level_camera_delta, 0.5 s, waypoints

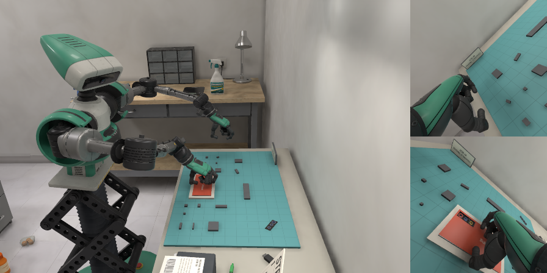R -37 737 1170, 1 100 1, 100 -1 -4, 27, tips 16 17 107, 16 75 108, 6 44 75, -10 41 66, -22 39 60. L 57 668 1473, 0 100 0, -97 0 24, 25, tips 16 -19 106, 17 -74 107, 6 -44 74, -10 -41 66, -21 -39 59. Base. Camera 752, -2 40 92, 100 4 0

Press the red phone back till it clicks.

R499491499499500501501t501500500i500501500m500500500r500500500l500500500 L499499500500500500501t500500500i500500500m500500500r500500500l500500500 B500500500
